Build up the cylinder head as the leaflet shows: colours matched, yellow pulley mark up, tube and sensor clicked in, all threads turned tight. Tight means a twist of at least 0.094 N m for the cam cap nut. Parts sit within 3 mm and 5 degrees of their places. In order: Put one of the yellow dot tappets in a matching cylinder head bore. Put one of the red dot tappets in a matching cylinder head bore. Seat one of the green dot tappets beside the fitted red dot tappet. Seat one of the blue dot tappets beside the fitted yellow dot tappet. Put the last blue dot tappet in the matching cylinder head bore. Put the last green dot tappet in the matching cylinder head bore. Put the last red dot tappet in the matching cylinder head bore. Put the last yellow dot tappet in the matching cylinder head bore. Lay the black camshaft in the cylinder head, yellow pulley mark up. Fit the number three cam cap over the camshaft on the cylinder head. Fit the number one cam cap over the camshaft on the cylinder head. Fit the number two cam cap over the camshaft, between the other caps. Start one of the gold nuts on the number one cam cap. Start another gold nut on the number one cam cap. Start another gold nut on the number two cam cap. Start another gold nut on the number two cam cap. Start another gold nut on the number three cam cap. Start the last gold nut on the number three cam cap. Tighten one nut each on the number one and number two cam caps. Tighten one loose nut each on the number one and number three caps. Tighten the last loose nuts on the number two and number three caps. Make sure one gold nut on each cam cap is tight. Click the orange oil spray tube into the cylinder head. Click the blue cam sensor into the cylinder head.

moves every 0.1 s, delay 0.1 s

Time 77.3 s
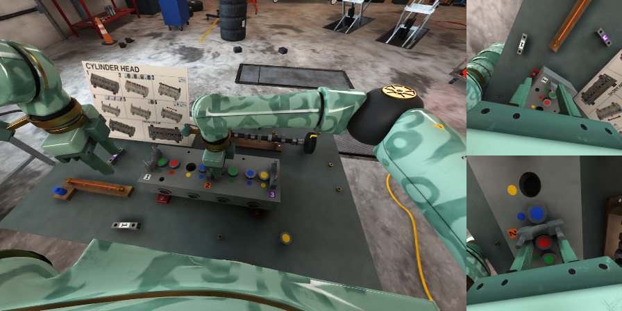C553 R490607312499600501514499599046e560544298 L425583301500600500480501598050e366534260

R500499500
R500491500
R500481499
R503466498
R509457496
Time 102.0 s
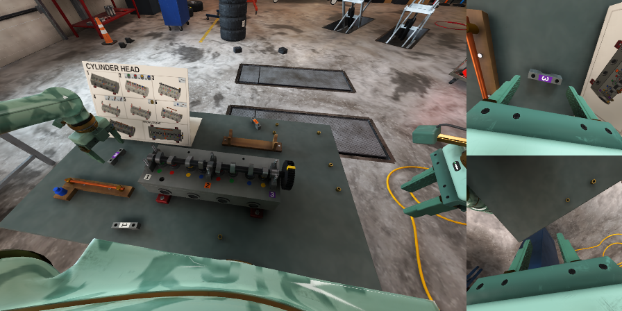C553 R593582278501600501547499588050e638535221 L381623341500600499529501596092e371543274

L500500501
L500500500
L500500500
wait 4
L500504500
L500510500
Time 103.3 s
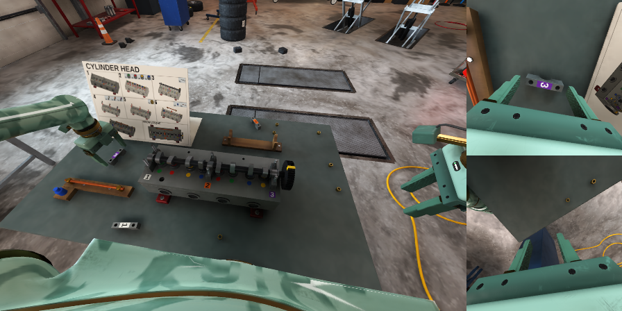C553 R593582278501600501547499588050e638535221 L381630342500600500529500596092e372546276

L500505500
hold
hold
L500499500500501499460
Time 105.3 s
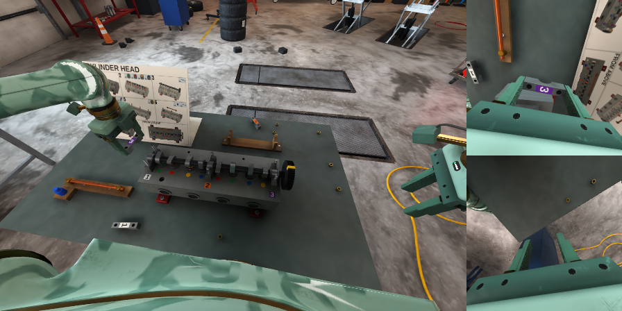C553 R593582278501600501547499588050e638535221 L419601332500600501526499597075e372538276

L548472488499498500500
L552478487
L554487487500499499500
L555494486500499499500
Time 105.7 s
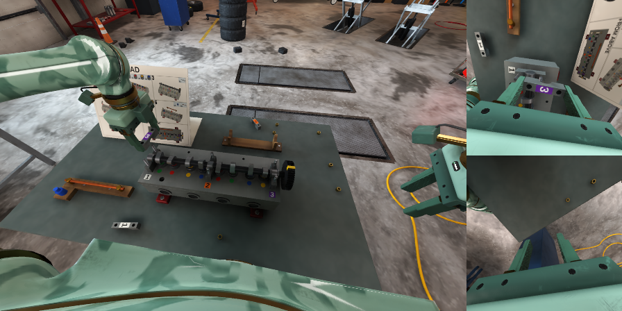C553 R593583278501600501547499588050e638535221 L439590327499600500524500597075e378533285

L555498486500498499500e531487530
L555499486
L555499487500499499500
L556500486500498499500
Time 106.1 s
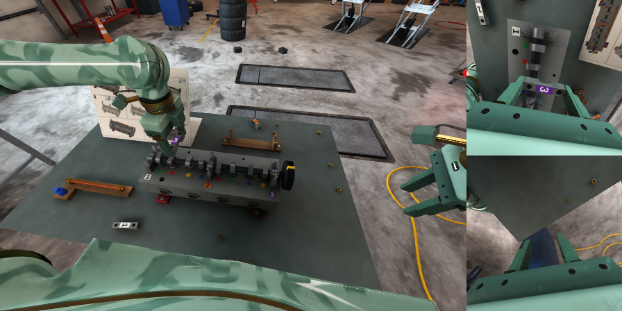C553 R593583278501600501547499588050e638535222 L462590322500600500522500598075e391528297

L556500486
L556500486500499499500
L555500487500499499500
L555499487500498499500
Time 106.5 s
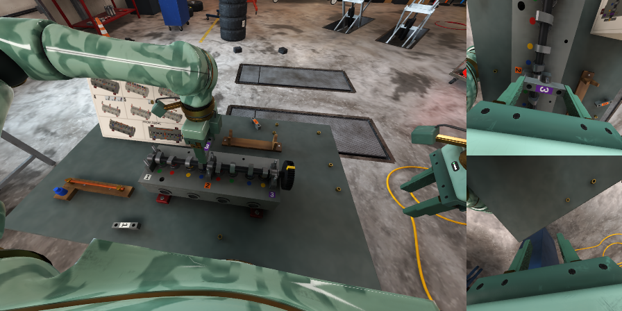C553 R593583278501600501547499588050e638535222 L484590316500600500520500598075e410524308

L556499486
L556499486500498499500
L556500486
L555500487500499499500
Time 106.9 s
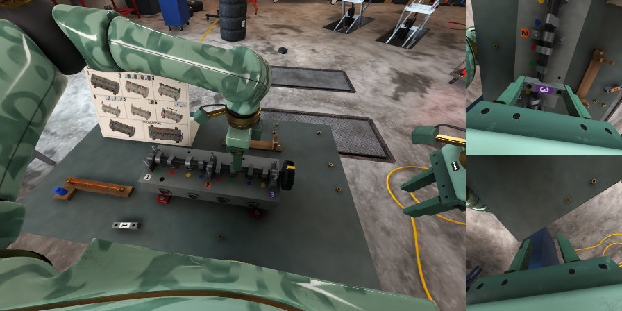C553 R593583278501600501547499588050e638535222 L507590310500600500517500599075e433521314

L552500487500499499500
L546500489500498499500
L532504492
L518507496
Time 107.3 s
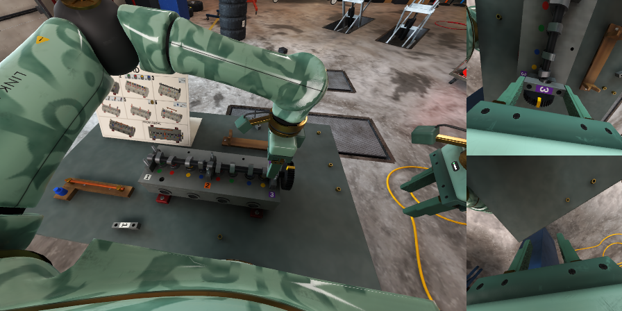C553 R593583278501600501547499588050e638535222 L527590305499600500515500599075e455521312

L507505499
hold
L500500500
hold
hold
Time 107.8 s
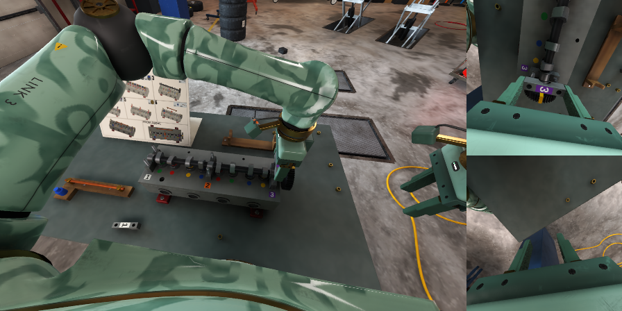C553 R593583278501600501547499588050e638535222 L531592305500600500515500599075e459523312

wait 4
L499503500
L499507500500500501500
L499511500
L499512500
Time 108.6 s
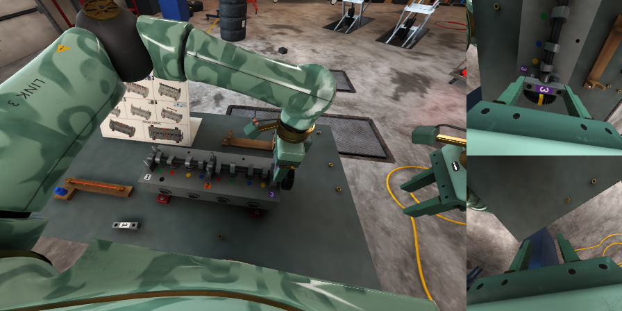C553 R593583278501600501547499588050e638535222 L530594305500600500515500599075e460524312

L499512499
L500511499
L500510499
L500509500
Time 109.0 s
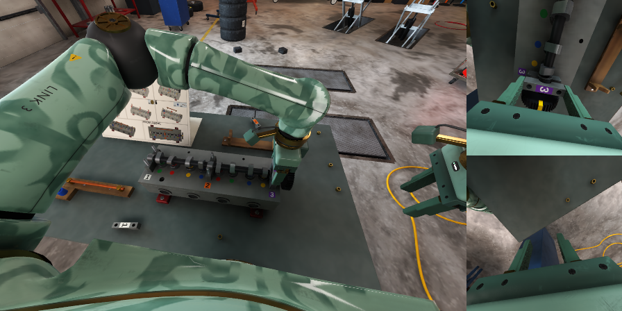C553 R593583278501600501547499588050e638535221 L530598305499600500515500599075e460527312

L500505500
hold
hold
L500500499500501500517
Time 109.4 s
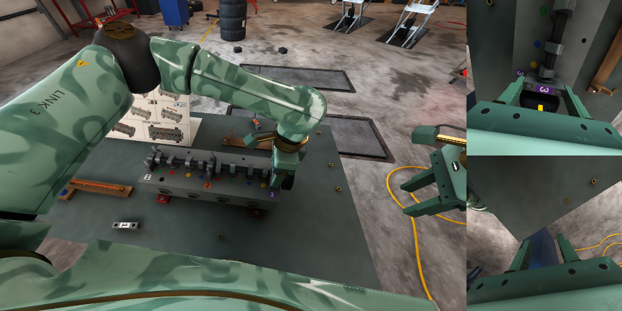C553 R593583278501600501547499588050e638535221 L530601305499600500515500599075e460529312

hold
hold
hold
L499498500
L499493500
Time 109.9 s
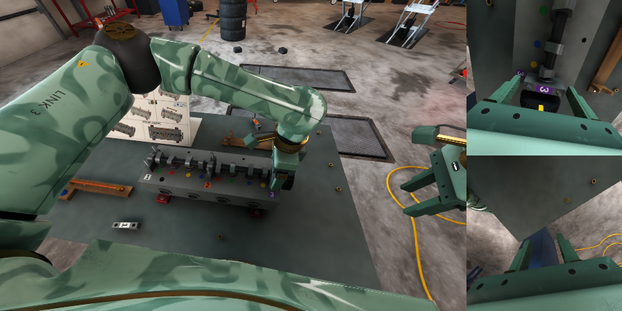C553 R593583278501600501547499588050e638535222 L530601305499600500516500599092e461529312

L499487500
L495479501500504500500
L489475502500510500500
L484480503500520500500
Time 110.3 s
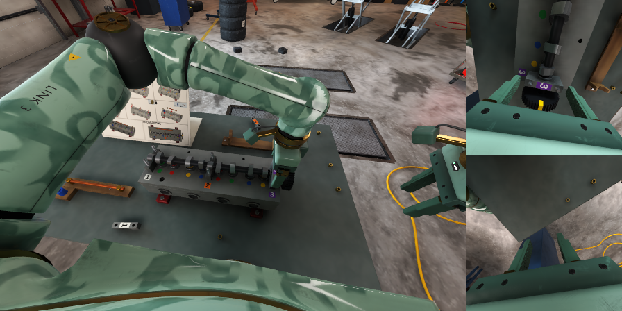C553 R593583278501600501547499588050e638535222 L529596305499600500518500598092e459526312

L481487504500528500500
L481494504499529500500
L483497504500525500500
L488498502500517500500
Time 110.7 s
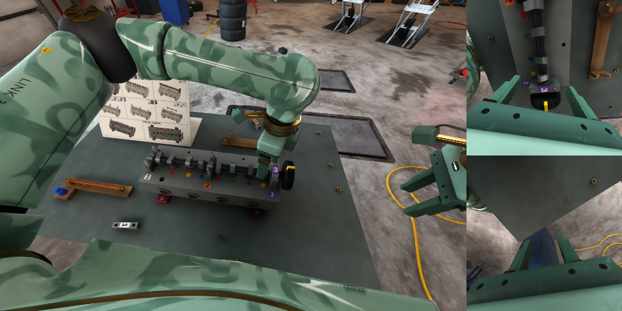C553 R593583278501600501547499588050e638535221 L523590306500600500546500589092e451525314

L492499501500510500500
L496499500500505500500
hold
hold
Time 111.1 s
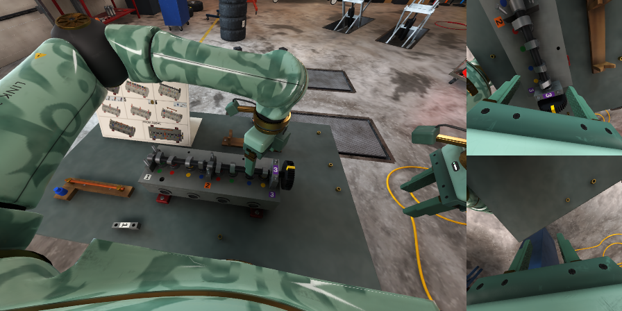C553 R593583278501600501547499588050e638535221 L519590307501600500565500576092e446527315

L500500500
hold
B500500506
B500500516
B500500529
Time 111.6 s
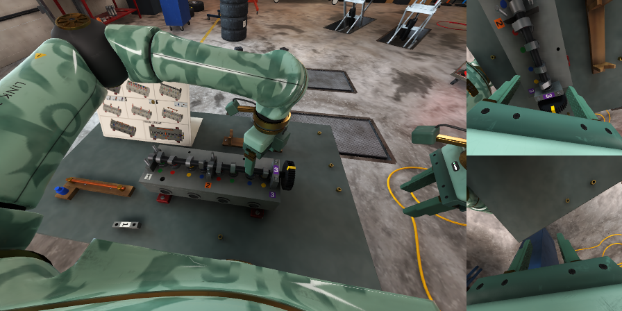C553 R593583278501600501547499588050e638535221 L519590307500600500565500576092e447527315

B500500540
B500500550
B500499559
B499499567
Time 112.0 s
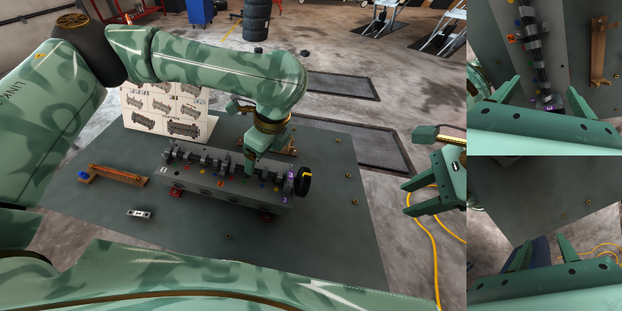C553 R593583278501600501547499588050e638535219 L519590307500600500565500576092e449527316

B499500574
B500500578
B500499580
B500499582
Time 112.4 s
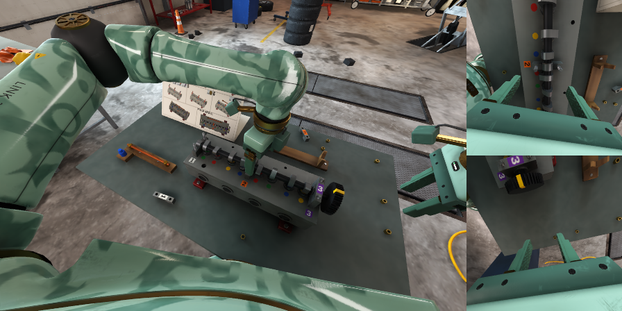C553 R593583278501600501547499588050e638535217 L519590307501600500565500576092e450527316

B500500580
B500500577
B499500573
B499500567
